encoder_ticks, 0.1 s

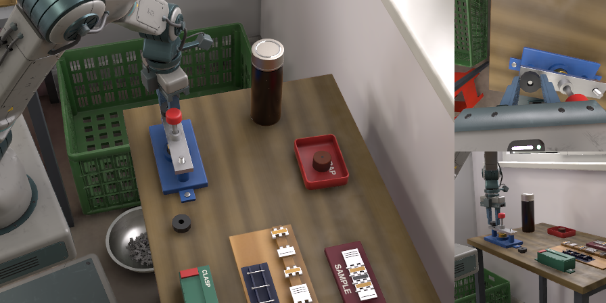R joints 39 31 59 127 -41 43 -137, 444 66 82, 0 0 -100, 9 -100 0, 35. Torso joints 430. Base. Camera 102 -978 1180, 27 60 -75, 90 -43 -2
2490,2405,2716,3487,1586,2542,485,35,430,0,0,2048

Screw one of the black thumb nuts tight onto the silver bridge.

2431,2364,2635,3487,1657,2511,745,0,430,0,0,2048
